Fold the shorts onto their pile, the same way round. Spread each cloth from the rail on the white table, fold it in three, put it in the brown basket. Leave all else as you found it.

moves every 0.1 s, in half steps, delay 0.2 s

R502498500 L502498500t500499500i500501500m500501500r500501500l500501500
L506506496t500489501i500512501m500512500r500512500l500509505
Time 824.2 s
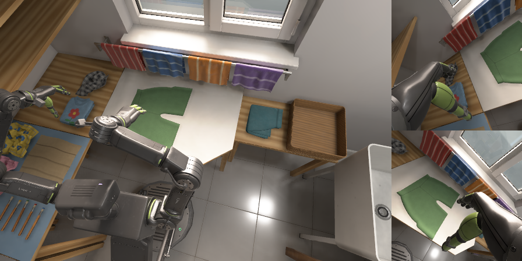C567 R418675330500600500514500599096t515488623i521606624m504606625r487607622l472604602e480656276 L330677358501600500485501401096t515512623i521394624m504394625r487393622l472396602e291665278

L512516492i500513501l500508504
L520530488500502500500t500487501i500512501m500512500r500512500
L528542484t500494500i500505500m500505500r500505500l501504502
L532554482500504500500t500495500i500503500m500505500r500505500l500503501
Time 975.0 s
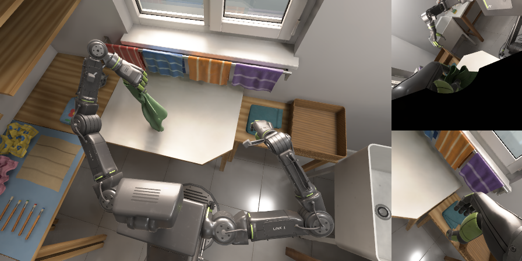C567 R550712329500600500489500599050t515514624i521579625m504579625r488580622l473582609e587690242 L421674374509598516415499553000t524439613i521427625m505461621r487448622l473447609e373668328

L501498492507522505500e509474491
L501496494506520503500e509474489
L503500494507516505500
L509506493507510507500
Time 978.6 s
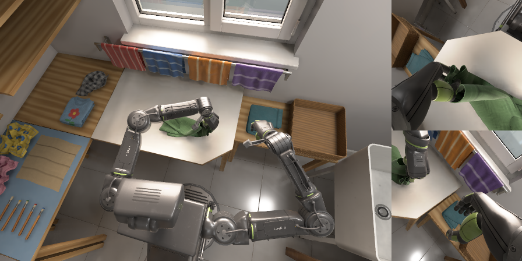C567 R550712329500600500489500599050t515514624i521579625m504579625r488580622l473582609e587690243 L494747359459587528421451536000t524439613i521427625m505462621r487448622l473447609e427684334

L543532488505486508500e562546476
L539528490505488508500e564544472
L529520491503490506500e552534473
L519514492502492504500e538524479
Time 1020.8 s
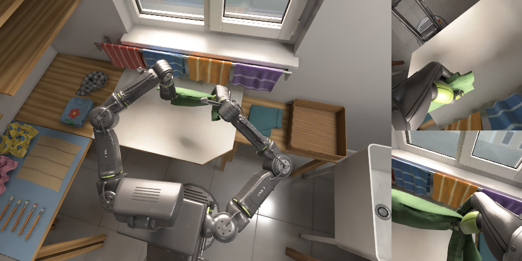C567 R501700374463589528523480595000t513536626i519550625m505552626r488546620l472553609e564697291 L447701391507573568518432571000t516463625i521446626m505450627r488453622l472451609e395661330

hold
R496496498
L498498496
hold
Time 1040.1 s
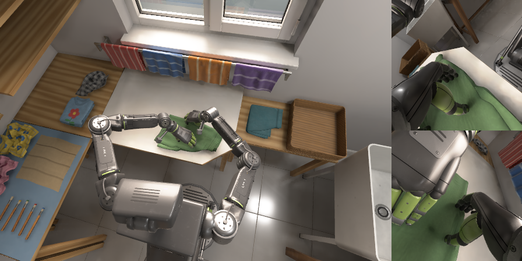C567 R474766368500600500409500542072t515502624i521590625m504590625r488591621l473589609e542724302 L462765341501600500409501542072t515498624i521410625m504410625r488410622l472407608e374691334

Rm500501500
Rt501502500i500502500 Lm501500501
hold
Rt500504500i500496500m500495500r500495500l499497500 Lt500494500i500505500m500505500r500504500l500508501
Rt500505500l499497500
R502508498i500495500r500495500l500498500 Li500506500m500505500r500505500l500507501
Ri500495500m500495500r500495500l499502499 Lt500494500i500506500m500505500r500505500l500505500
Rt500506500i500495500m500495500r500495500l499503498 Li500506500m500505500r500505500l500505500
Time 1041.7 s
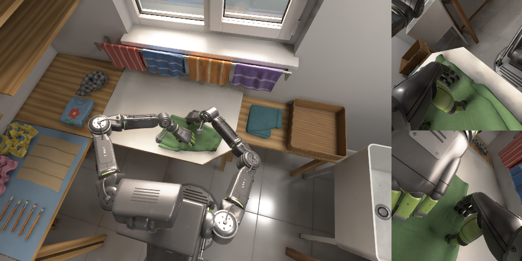C567 R474766368500600500409500542060t514504624i521579625m504578626r488576621l472590609e542724302 L462765341501600500409501542053t515488624i521421625m504420625r488424622l473426609e374691334

Ri500495500m500496500r500495500 Li500504500m500504500r500505500l500505500
Ri500495500m500496500r500495500 Li500505500r500505500l500505500
Ri500495500m500495500r500495500 Lm500504500r500505500l500505500
Ri500495500m500495500r500495500 Li500504500m500504500r500506500l500505500
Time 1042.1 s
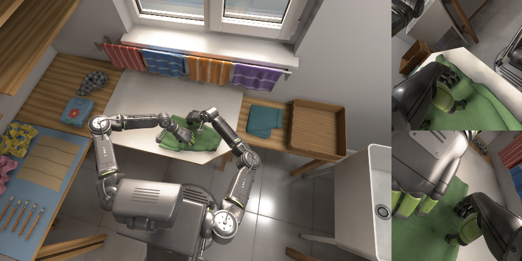C567 R474766368500600500409500542054t514504624i521574625m504572625r488569622l472590609e542724302 L462765341500600500409501542047t514487624i521425625m504424625r488431622l472433609e374691334

Ri500495500m500495500r500495500 Li500504500r500506500l500505500
Ri500495500m500495500r500495500 Li500504500m500504500r500506500l500505500
R504510498i500495500m500495500r500495500 Li500504500m500498501r500506499l500505500
Ri500495500m500495500r500495500 Li500504500r500506499l500505500
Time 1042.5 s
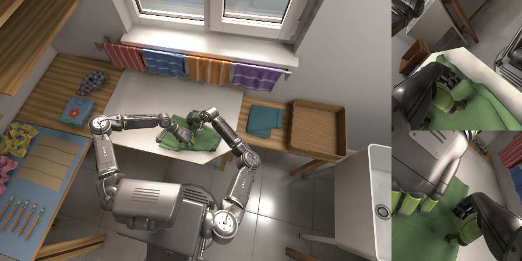C567 R474766368500600500409500542049t514504624i521570625m504567625r488563622l472590609e542724302 L462765341500600500409501542044t514487624i521429625m504428624r488437622l472439609e374691334

Ri500495500m500495500r500495500 Li500504500r500506499l500505500
Ri500495500m500495500r500495500 Lt501497500i500499500m500499500r500502500
Ri500495500m500494500r500495500 Lt501484499i500506499m500503500r500491500l500488500
Ri500494500m500494500r500494500 Lt502472495i500512497m500506499r500491500
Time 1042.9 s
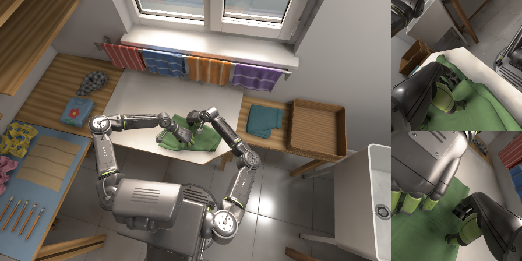C567 R474766368500600500409500542044t514504624i521565626m504561626r488557622l472590609e542724302 L462765341500600500409501542042t514487624i521431625m504428625r488444621l472445609e374691334

Ri500494500m500494500r500494500 Lt503466491i499517495m500509498l501490500
Ri500495500m500494499r500494499 Lt503473491i499516495m501509498r500501500l501500500
Ri500495500m500494499r500495499 Li499513496m501508499r500505500l500505500
Ri500495500m500494499 L498506498r500505500
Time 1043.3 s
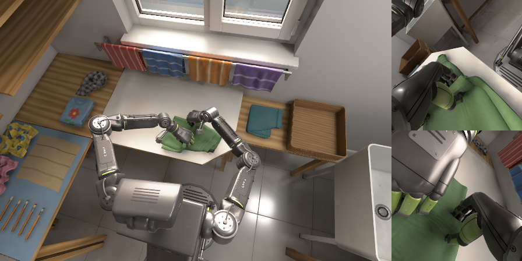C567 R474766369500600500409500542037t515504624i521558625m504555626r488551622l472590609e542724302 L462765341500600500409500542009t516462620i521440623m504435623r488436621l472434609e374691334

Ri500495500m500495500 L498508498t502486495i500514496m500507499r500505500l500504500
Ri501495500m500495500 Lt502485495i500515496m500507499r500504500l500504500
Ri501495499m500497500 Lt502484494r500504500
Rt500513500i500497499m500498499 Lt501482493i499516495m500507498r500504500l500504500
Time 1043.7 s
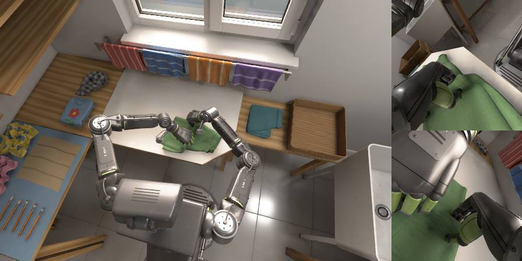C567 R474766368500600500409500542031t515504624i521551625m504549626r488547621l472590609e542724302 L462765341500600500409501542005t517461620i521442624m504439623r488441622l472439610e374691334

Rt501526498i499492497m500495497 L496510498t501481492i499516494m500507498r500505500l500504500
Rt502537494i498487494m501492496l500499500 Lt501480492i499517494m500507498
Rt503537491i498484492 Lt502479491m500507498r500504499l501503499
Rt502529491m501494497l500499500 Li500517494r500504499
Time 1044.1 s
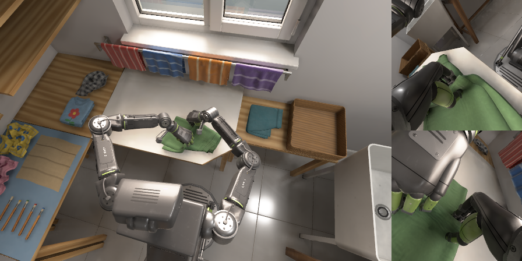C567 R474766368500600500409500542015t515515624i521546624m504545624r488547621l472590609e542724302 L462765341500600500409501542004t517462621i520443625m504442624r487444623l472444610e374691334

Rt502527492l500498501 L496510500t502477490i500518493m500507497r500504499l501502500
Lm501507497r500504499l500502500
Rt502527492 L496508498i500519493m501507497
Rl501501500 Ll500502500
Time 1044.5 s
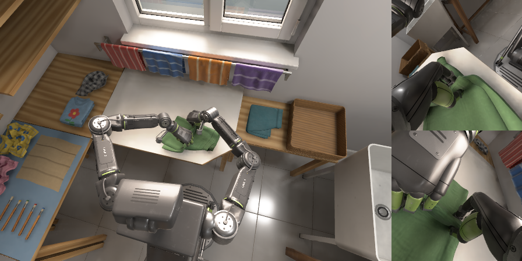C567 R474766368500600500409500542005t515524623i520543623m507544624r488547621l472589609e542724302 L462765341501600500409501542003t517462622i520444625m504444624r487446622l472445609e374691334

Rt502528491 Lt502476490r501504499
Lt501475489m500508497l500502500
L496510496t500474489
Lr500504499
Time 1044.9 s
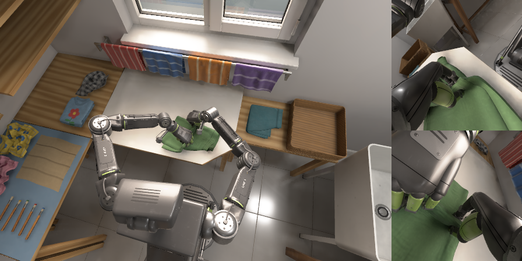C567 R474766368500600500409500542005t516524623i520544623m507544624r488546621l473588610e542724302 L463765341500600500409500542003t519464623i526446626m504445624r487447623l472448610e374691334

hold
L494508497i494517493l500501500
R502502500 L494502497
R502494500 L496494496t500473488i494518492m500508497r501504499
R502482498 L498482498t501473488i495519492l500502499
R502472498 L498472498t501472488
R502464498t502527491 L500466496i495520492r500504499
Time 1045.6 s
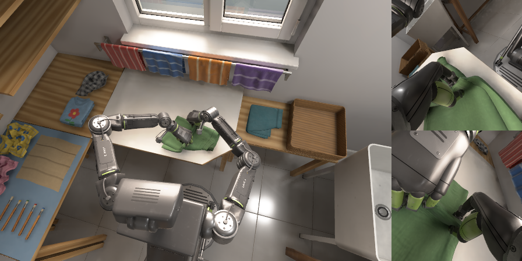C567 R474766368500600499409501542004t516525623i520544623m507544624r488546621l473588610e542724302 L462764341500600500409500542003t518463623i524445626m504446625r487449623l472449610e374690334

R502460498 L500462496i493519492m501509496l500501500
R502460498 L500460496t501471487i495521491e498478496
R502462498 L502462498t503471487i501523491e498480496
R502464498 L502466498e498484496
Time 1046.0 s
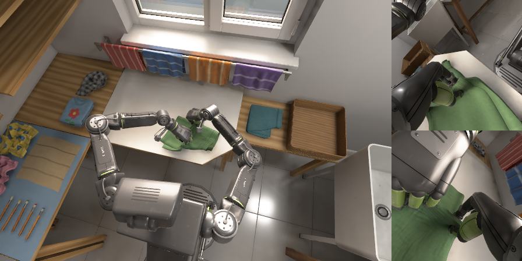C567 R475758368500600500409500542004t516525623i520544624m507544624r488546621l473588610e543720303 L462757341500600500409500542002t516463623i518444627m503447625r486450623l472450609e373686333

R500472498 L500472498m501509496e502488498
R500476498 L502478498t502469486
R500484498 L502484498i497522490
R502492498 Lm501509496
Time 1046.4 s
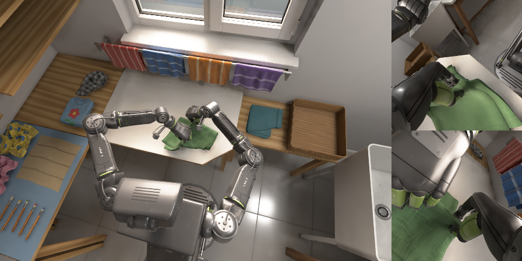C567 R475752368500600500409500542004t516525623i520544624m507544624r488546621l473588610e543718303 L462751341500600500409500542003t517464624i522446627m503447625r486450623l472450609e372683333

Li497523490
hold
hold
Lm502509495
hold
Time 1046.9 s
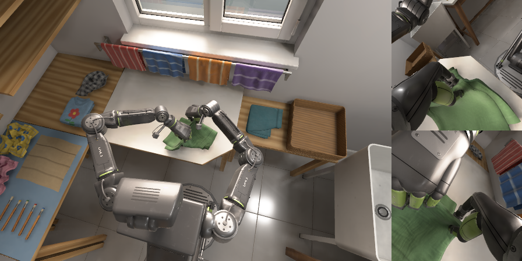C567 R475750368500600500409500542004t516525623i520544624m507544624r488546621l473588610e543717304 L462749341500600500409500542002t517464624i521445627m503448626r486451623l472450609e372683332

hold
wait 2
R500490498 L500490498
R500480498 L500480498
R500468498 L500470498
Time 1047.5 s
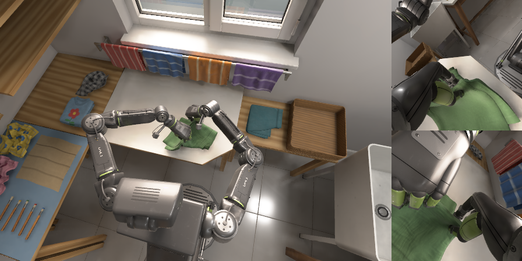C567 R475751368500600500409500542004t516525623i520544624m507544624r488546621l473588610e543717304 L462749341500600500409500542002t517464624i521445627m505448625r486451623l472450609e372683332

R500460498 L500462498
R500454498 L500456498
R502452498 L502452498e499476494
R502452498 L502452498
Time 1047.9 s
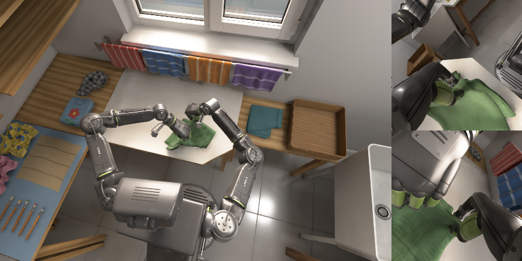C567 R475744368500600500409500542004t516525623i520544624m507545624r488546621l473588610e543713305 L462742341500600500409500542002t517464624i521445627m505448625r486451623l472450609e371680331

R502452498500498500500 L502452498500498500500
R502452498500494500500 L502452498500494500500
R502452496500492500500 L504454496500492500500
R502454496500490500500 L507454493500490500500
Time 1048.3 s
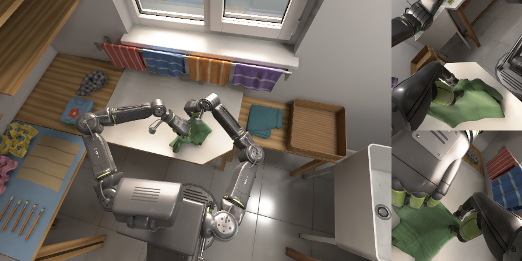C567 R475735368500600500409500542004t516525623i520544624m507545624r488546621l473588610e542709306 L462733341500600500409500542002t517464624i521445627m505448625r486451623l472450609e371676330

R504454496500488500500 L511454493500488500500e505468490
R506454495500486500500e491466507 L517456490500488500500
R505456493500488500500 L519456490500488500500
R505458493500488500500 L521458490500488500500
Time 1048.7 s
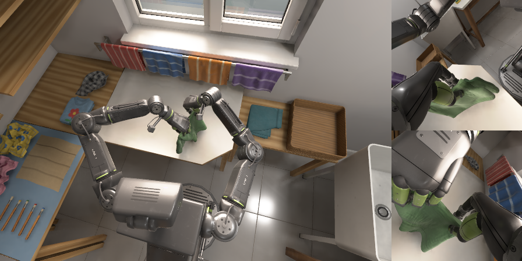C567 R475725368500600500406500535004t516525623i520545624m507545624r488546621l473588610e540704307 L463723340500600500406500535002t517464624i521445627m505448625r486451623l472450609e371670328

R506464495500490500500 L519464490500488500500
R504472496500492500500 L515472491500492500500
R504480496500494500500 L511480493500494500500
R502486496 L506488495
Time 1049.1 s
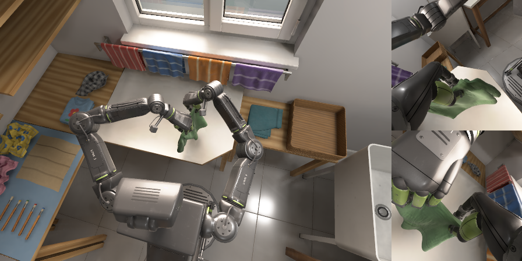C567 R476716367500600500403500526004t516525623i520545624m507545624r488546621l473588610e538697308 L468714338500600499403500526002t517464624i521445627m505448625r486451623l472450609e374664326

hold
hold
R502498498 Lr501502499
hold
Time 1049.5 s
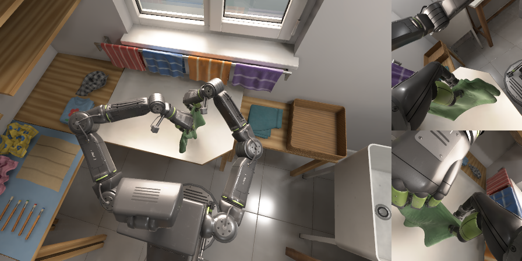C567 R476714367500600500403500524004t516525623i520545624m507545624r488546621l473588610e538696308 L469712338500600499403500524002t517464624i521445627m505448625r486451623l472451609e374663326

hold
R502498498
hold
R502498498
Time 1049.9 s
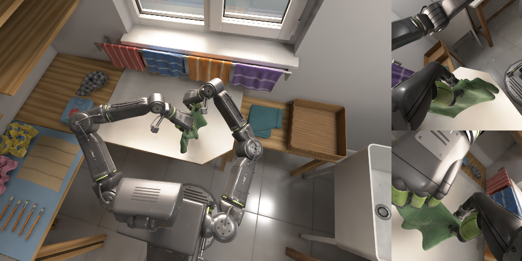C567 R477714367500600500403500524004t516525623i520545624m507545624r488546621l473588610e538696308 L469712338500600499403500524002t517464624i521445627m505448625r487451623l472451609e374663326

hold
hold
hold
hold
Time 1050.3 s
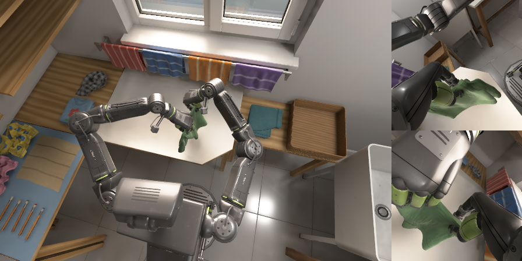C567 R477714367500600500403500524004t516525623i520545624m507545624r488546621l473588610e538696308 L469712338500600499403500524002t517464624i521445627m505448625r487451623l472451609e374663326

hold
hold
hold
B501497500
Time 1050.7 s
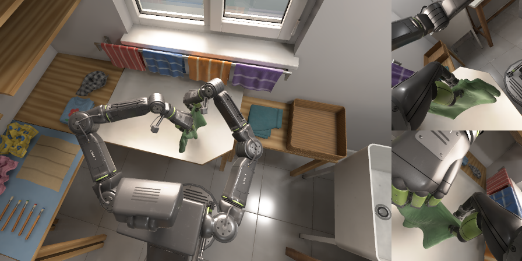C567 R477714367500600500403500524004t516525623i520545624m507545624r488546621l473588610e538696308 L469712338500600499403500524002t517464624i521445627m505448625r487451623l472451609e374663326

B504489500
B509480500
B513471500
B515463500
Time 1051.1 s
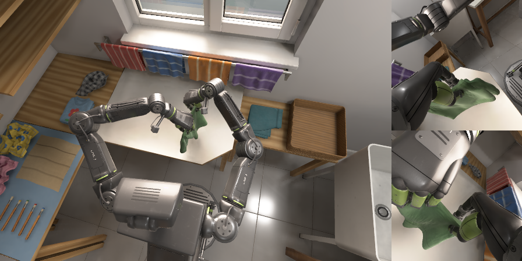C567 R479714367501600500403501524004t516525623i520545624m507545624r488546621l473588610e543696309 L471712338501600499403501524002t517464624i521445627m505448625r487451623l472451609e379663327

L506498497 B518456501
B521450501
B523445500
B524442500
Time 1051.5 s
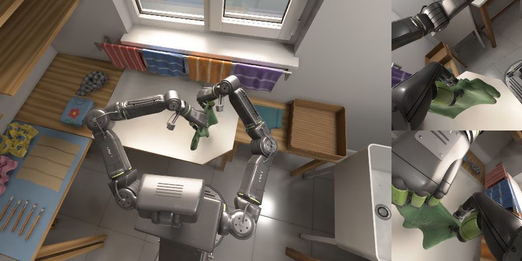C567 R498714371500600500403500524004t516525623i520545624m507545624r488546621l473588610e563696313 L491712341500600499403500524002t517464624i521445627m505448625r487451623l472451609e400663330

B526439501
B526438501
B526437500
B525440500
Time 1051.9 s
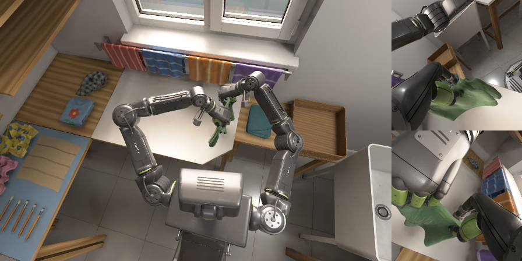C567 R526714375500600500403500524004t516525623i520545624m507545624r488546621l473588610e591696317 L518712346500600499403500524002t517464624i521445627m505448625r487451623l472451609e428663335

B524443500
B523446501
B521451501
B518458500
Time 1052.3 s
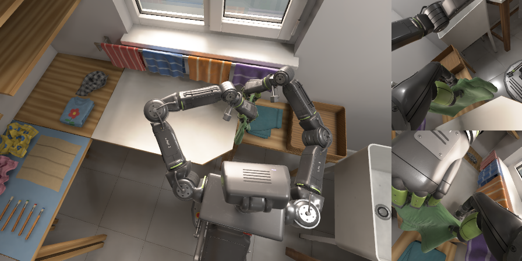C567 R554714380500600500403500524004t516525623i520545624m507545624r488546621l473588610e619696322 L547712351500600499403500524002t517464624i521445627m505448625r487451623l472451609e455663339

B515464500
B511473500
B508481500
B504490500
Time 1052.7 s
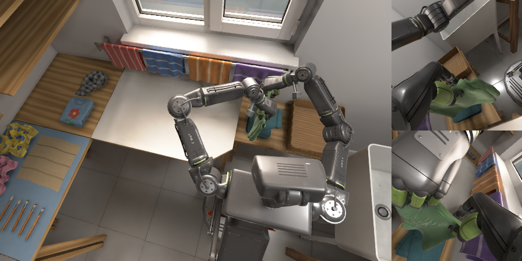C567 R574714383500600500403500524004t516525623i520545624m507545624r488546621l473588610e636696325 L566712354500600499403500523002t517464624i521445627m505448625r487451623l472451609e472663342

hold
hold
hold
hold
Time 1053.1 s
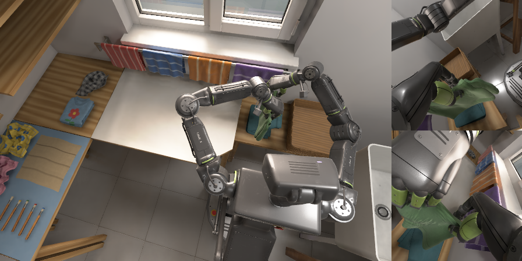C567 R577714384500600500403500524004t516525623i520545624m507545624r488546621l473588610e638696326 L570712355500600499403500523002t517464624i521445627m505448625r487451623l472451609e474663342

hold
hold
hold
hold
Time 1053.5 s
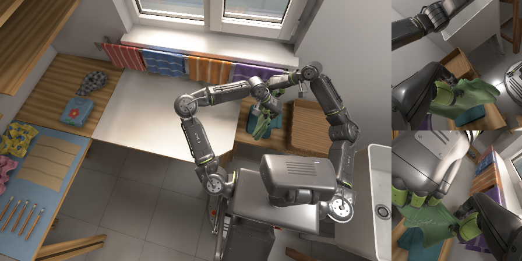C567 R577714384500600500403500524004t516525623i520545624m507545624r488546621l473588610e638696326 L569712355500600499403500523002t517464624i521445627m505448625r487451623l472451609e475663342

hold
hold
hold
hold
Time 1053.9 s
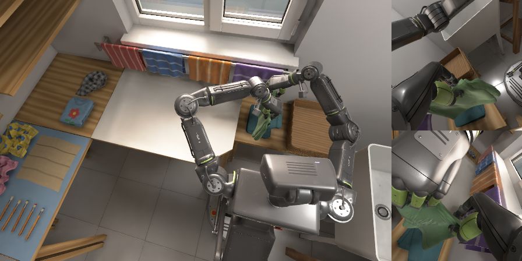C567 R577714384500600500403500524004t516525623i520545624m507545624r488546621l473588610e638696326 L569712355500600499403500523002t517464624i521445627m505448625r487451623l472451609e475663342

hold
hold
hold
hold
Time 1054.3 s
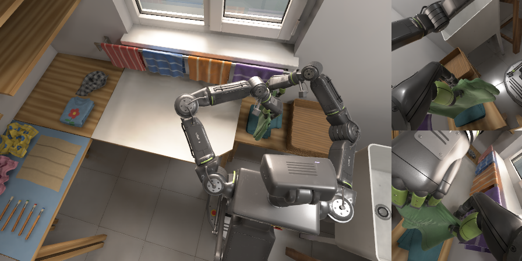C567 R577714384500600500403500524004t516525623i520545624m507545624r488546621l473588610e638696326 L569712355500600499403500523002t517464624i521445627m505448625r487451623l472451609e475663342

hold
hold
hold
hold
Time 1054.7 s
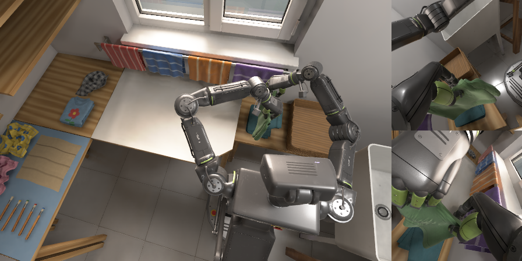C567 R577714384500600500403500524004t516525623i520545624m507545624r488546621l473588610e638696326 L569712355500600499403500523002t517464624i521445627m505448625r487451623l472451609e475663342

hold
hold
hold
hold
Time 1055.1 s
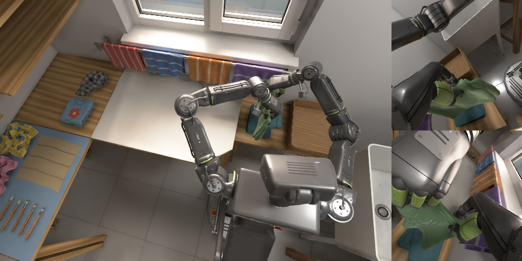C567 R577714384500600500403500524004t516525623i520545624m507545624r488546621l473588610e638696326 L569712355500600499403500523002t517464624i521445627m505448625r487451623l472451609e475663342

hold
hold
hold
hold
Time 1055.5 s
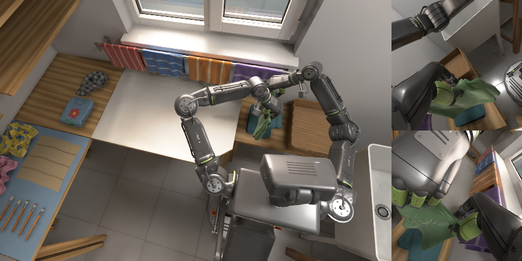C567 R577714384500600500403500524004t516525623i520545624m507545624r488546621l473588610e638696326 L569712355500600499403500523002t517464624i521445627m505448625r487451623l472451609e475663342

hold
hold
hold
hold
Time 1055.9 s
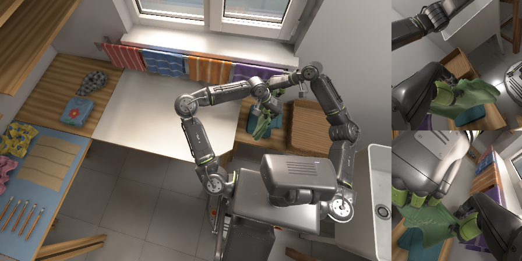C567 R577714384500600500403500524004t516525623i520545624m507545624r488546621l473588610e638696326 L569712355500600499403500523002t517464624i521445627m505448625r487451623l472451609e475663342

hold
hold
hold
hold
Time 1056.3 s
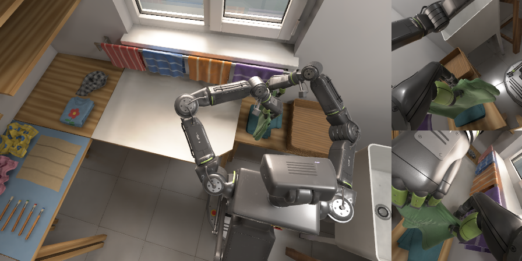C567 R577714384500600500403500524004t516525623i520545624m507545624r488546621l473588610e638696326 L569712355500600499403500523002t517464624i521445627m505448625r487451623l472451609e475663342

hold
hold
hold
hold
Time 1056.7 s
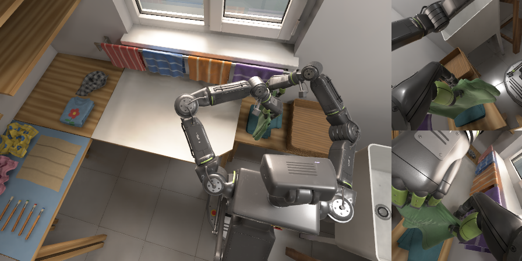C567 R577714384500600500403500524004t516525623i520545624m507545624r488546621l473588610e638696326 L569712355500600499403500523002t517464624i521445627m505448625r487451623l472451609e475663342

R510502495502500500500 L510502497502500500500
R520506494504500500500 L520506494504500500500
R534512493506500499500 L531512491504500500500
R542516492506500498500 L539516491506500498500
R546520494506500498500 L544520492508500497500
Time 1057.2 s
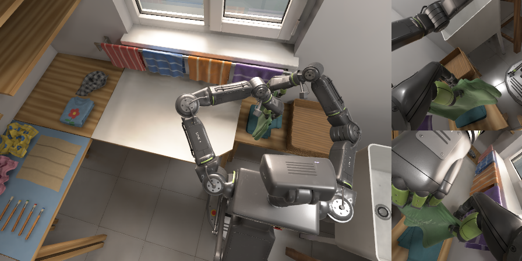C567 R579715384500600502403500524004t516525623i520545624m507545624r488546621l473588610e642698324 L572714354500600501403500524002t517464624i521445627m505447625r487451623l472451609e478663343

R548520494508500497500 L546522494510500497500e541490507
R546522496510500497500 L546522496510500497500
R546524496510500499500 L544524496510500497500
R544526498508500499500 L542524496510500497500
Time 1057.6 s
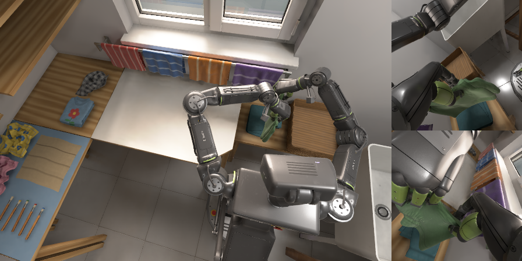C567 R590720383502600507403500524004t516525623i520545624m507545624r488546621l473588610e650703319 L582719354502600507403500524002t517464624i521445627m505447625r487451623l472450609e486661345

R540524501508500497500 L540524499510498497500
R536526501510500497500 L536526501510498497500
R534526501510500497500 L534526501510500497500
R532526503510500497500 L530526503510500497500e536496501
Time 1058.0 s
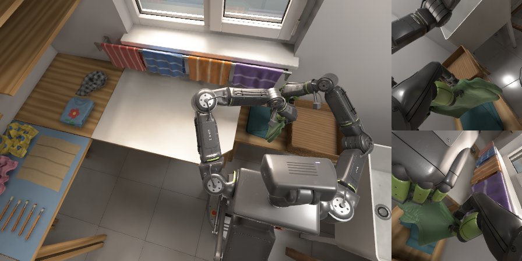C567 R599726383503599514403500524004t516526623i520545624m507545624r488546621l473588610e657707315 L591725354503599513403500523002t517464624i521445627m505447625r487451623l472450609e495661347

R531526505510500497500 L529526506510500497500e536494499
R529528510508500497500 L527526510510500497500
R529528514508500497500 L527528514510500497500
R528530522508500497500 L528528520510500497500
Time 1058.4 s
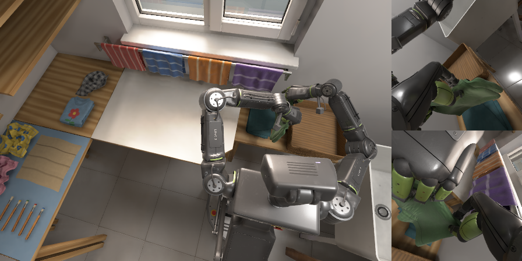C567 R606732385505598521403500524004t516526623i520545624m507545625r488546621l473588610e661711311 L599731356505598520403500524002t517464624i521445627m505447625r487450623l472450609e503661347

R526530526510500497500 L526528524510500497500
R525532530510500497500 L523530530510498497500
R525530532510500497500 L523530532510498495500
R519530533508500497500e491506507 L519530533510500495500
